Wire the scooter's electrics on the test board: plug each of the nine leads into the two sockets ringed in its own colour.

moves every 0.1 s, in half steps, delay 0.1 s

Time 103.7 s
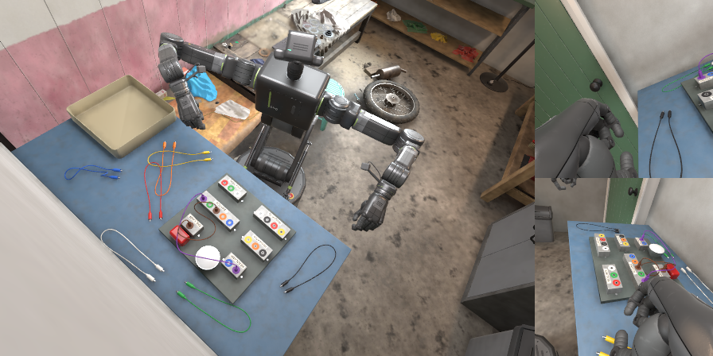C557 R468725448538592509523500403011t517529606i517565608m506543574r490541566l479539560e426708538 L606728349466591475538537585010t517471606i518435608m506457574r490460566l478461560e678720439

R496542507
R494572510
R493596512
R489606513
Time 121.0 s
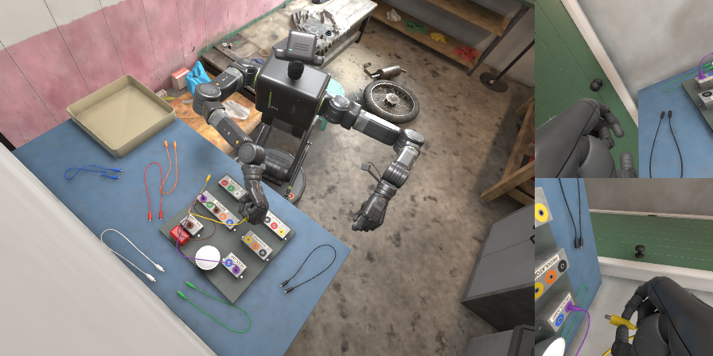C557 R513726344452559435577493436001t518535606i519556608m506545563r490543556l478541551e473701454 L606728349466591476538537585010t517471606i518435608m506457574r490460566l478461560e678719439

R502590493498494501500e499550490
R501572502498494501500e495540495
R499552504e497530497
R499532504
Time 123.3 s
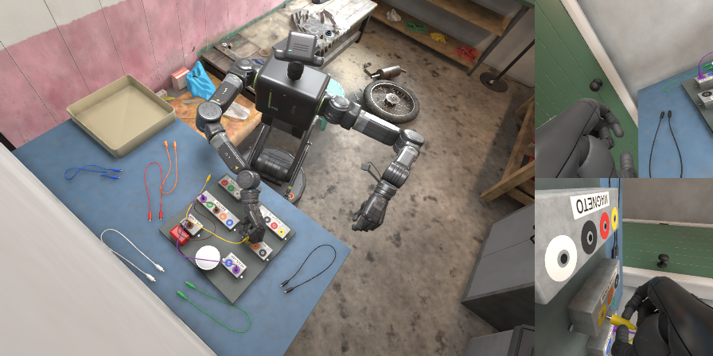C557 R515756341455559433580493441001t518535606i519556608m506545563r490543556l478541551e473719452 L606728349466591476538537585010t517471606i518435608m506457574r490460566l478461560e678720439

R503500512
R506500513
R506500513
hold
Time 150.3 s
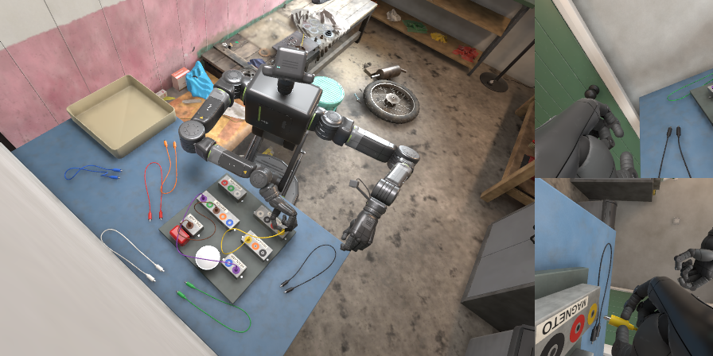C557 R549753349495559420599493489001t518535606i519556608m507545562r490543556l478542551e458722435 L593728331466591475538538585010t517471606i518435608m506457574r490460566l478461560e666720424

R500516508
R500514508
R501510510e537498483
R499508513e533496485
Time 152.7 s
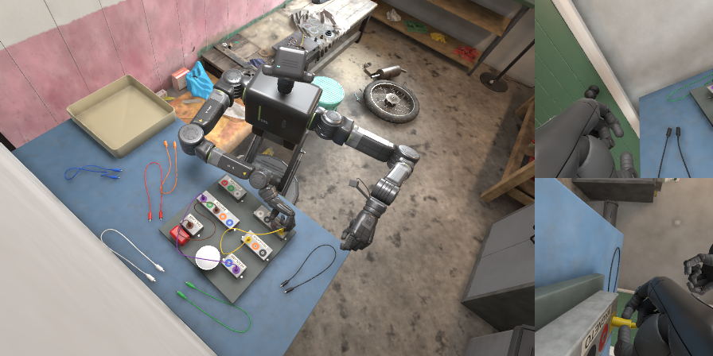C557 R549759352495558419599492489000t515536606i518557609m507545563r490543556l478542551e456729436 L593728332466591475538538585010t517471606i518435608m506457574r490460566l478461560e665720424

R499522504
R500514506
R500506506
R502500506
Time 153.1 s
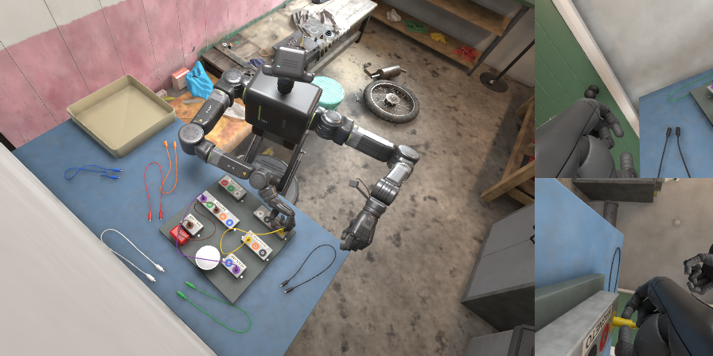C557 R549760352495559419599493489000t515536606i518557609m507545563r490543556l478542551e457728435 L593728332466591475538538585010t517471606i518435608m506457574r490460566l478461560e665720424

hold
R502500506
hold
hold
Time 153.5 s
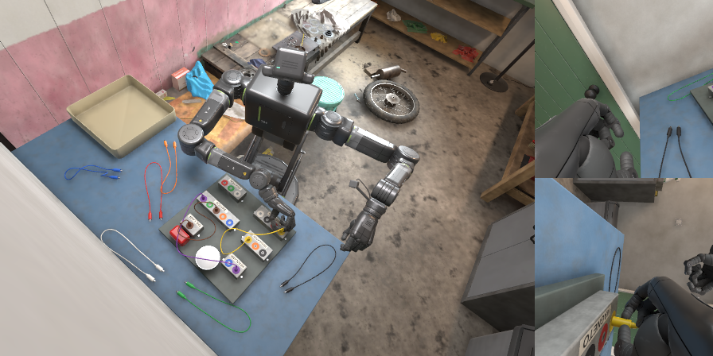C557 R549759352495559420599493489000t516536606i518557609m507545563r490543556l478542551e456727435 L593728331466591475538538585010t517471606i518435608m506457574r490460566l478461560e665720424

Rt502515491i503484490
Rt499500500i500499500
Rt500499500i500501500
Rt500498500i499502500
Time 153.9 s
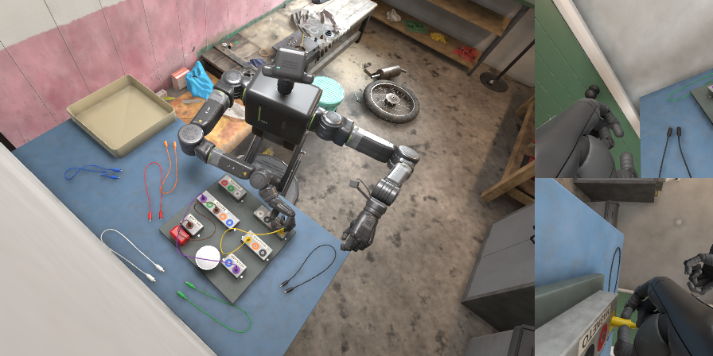C557 R549759352495559419599493489000t516536606i519557609m507545563r490543556l478542551e456727435 L593728331466591475538538585010t517471606i518435608m506457574r490460566l478461560e666720424

Rt500498500i499503500
Rt500497500i500503500
Rt500492500i499508499m500499504r500500503l500499503
Rt501494501i499506499m500498507r500499504
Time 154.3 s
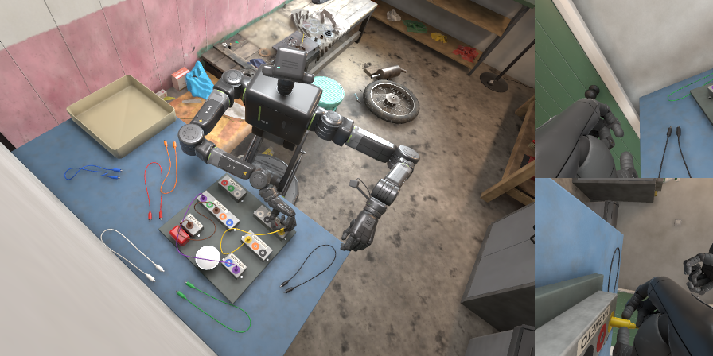C557 R549759352495559419599493489005t516533606i518560609m507545563r490543556l478542551e457727435 L593728332466591475538538585010t517471606i518435608m506457574r490460566l478461560e666720424

R500504506t501498500m500498508r500498507l501498506
Ri500501499m499500506l500499504
Rm499501504r500500504l500500503
Rt501501500r500500502l500500502
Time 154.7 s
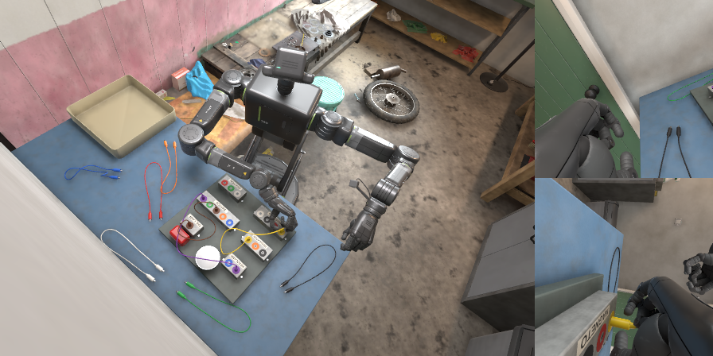C557 R549759351495559419599493489011t517528607i517566608m507543571r490541562l478540556e457727435 L593728331466591475538538585010t517471606i518435608m506457574r490460566l478461560e666720424

R499496513t501500500m500500502r500500502 L487500512
R501480525501504498500i500499500 L471498523
R501452533502510493500r500500502l501500501 L444498538504506499500
R502424537504516484500r500499501 L420496555506510498500
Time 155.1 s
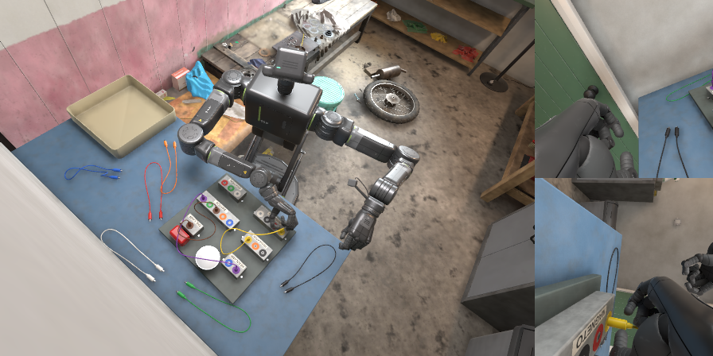C557 R549757353495559419599492488011t517529606i517566608m506543574r490541565l478540558e456727436 L591728333466591475538538585010t517471606i518435608m506457574r490460566l478461560e665720424

R489412534505522480500 L406496564508512498500
R469416531506526478500l500499501 L402496567510514497500
R443440533506526478500e491490505 L402498567510514497500
R417466538506526478500e470506519 L400498567508514498500
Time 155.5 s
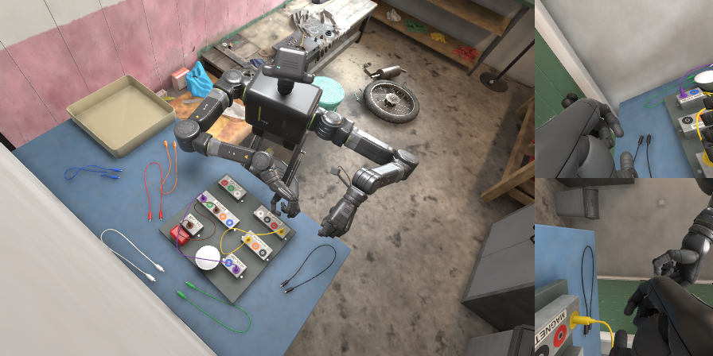C557 R546740359491563423594480473011t518529606i517565608m506543574r490540566l479539559e453723437 L573728344466592482545533583010t517471606i518435608m506457574r490460566l478461560e661718417

R402488542506524478500e458522528 L402496567508514498500
R398496545506524478500e456528535 L400496567510516497500e454488453
R400496544505524480500e458524537 L402498567510516497500
R401494546505524480500 L404498566510514497500
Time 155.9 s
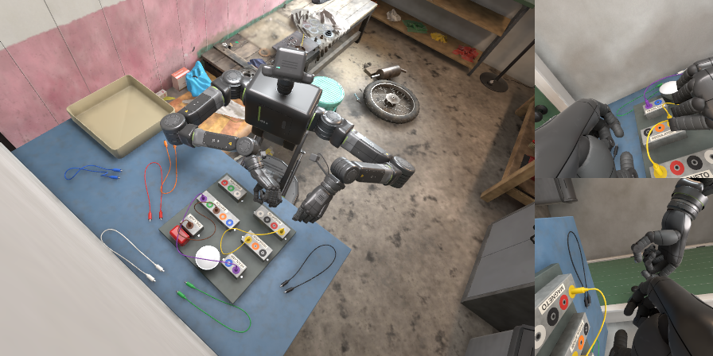C557 R530735366489567427585469458011t518529606i517565608m506543574r490540566l478539560e439726447 L556727356466593490552528581010t517471606i518435608m506457574r490460566l478461560e652715406

R401496546505524480500 L406500566510514497500
R400494544507524479500 L402496567508514498500
R400496542507522479500 L402496567508514498500e435488462
R398494545505522480500 L403498569508514498500
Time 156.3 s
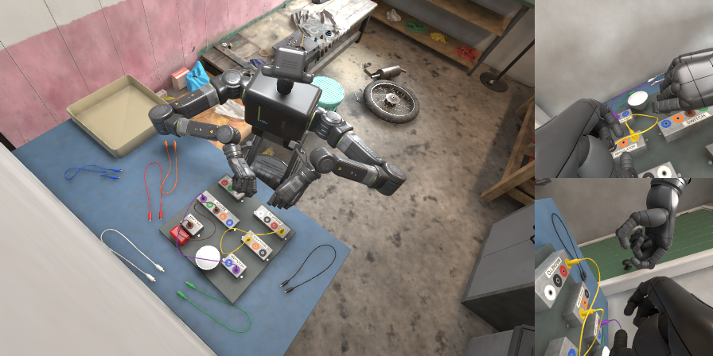C557 R506734376486573433568458441011t518529606i517565608m506543574r490540566l478539560e426730462 L533727371467595500562521576010t517471606i518435608m506457574r490460566l478461560e637711394

R398494545505524480500 L405498568508514498500
R400496544507524479500e477500550 L406500566510512497500
R398496545507524479500e478496554 L404498566510512497500
R398494545505524480500e482496555 L404498566508514498500
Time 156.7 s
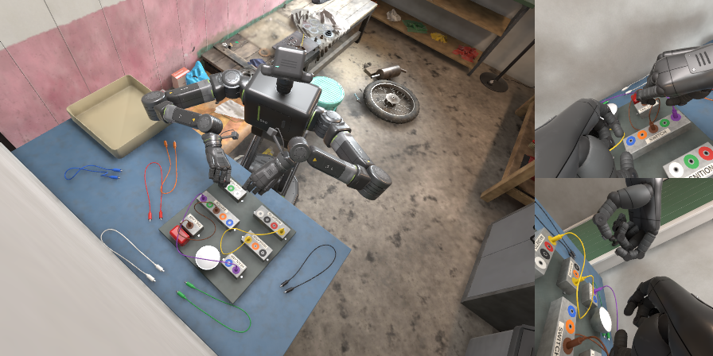C557 R485733385487578438551452429011t518529606i517565608m506543574r490540566l478539560e415732481 L513726384470595509569516570010t517471606i518435608m506457574r490460566l478461560e618705387

R396494545505524480500 L404498566508514498500
R398494545505522480500 L406498566508514498500e425504492
R398496545505522480500 L406500566508514498500e427502498
R398496543505522480500 L406498564508512500500
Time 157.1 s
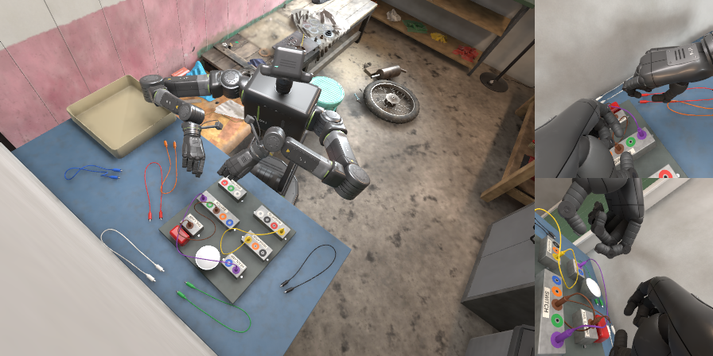C557 R463732394489582444530449420011t518529606i517565608m506543574r490540566l478539560e410729503 L493726398473595518576510564010t517471606i518435608m506457574r490460566l478461560e596701384

R396494544506524478500 L406498564508512500500
R394496544506524478500 L406500566508514498500
R396498544505524480500 L406498566508514498500
R398498545505522480500 L406498564508512498500
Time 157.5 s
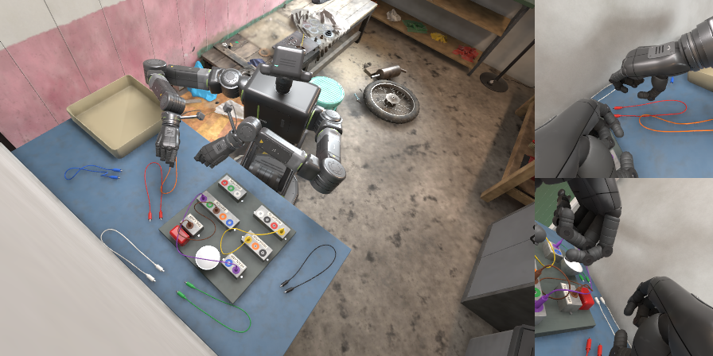C557 R442730402493586449508449414011t518529606i517565608m506543574r490540566l478539560e411725522 L473725411477594525582505557010t517471606i518435608m506457574r490460566l478461560e574699387

R397498547505522480500 L413500560508512500500e432514523
R395496548505522480500 L423500552506510500500
R397496547507524479500 L443500541504508501500
R398498545507524479500 L462500529e483508507
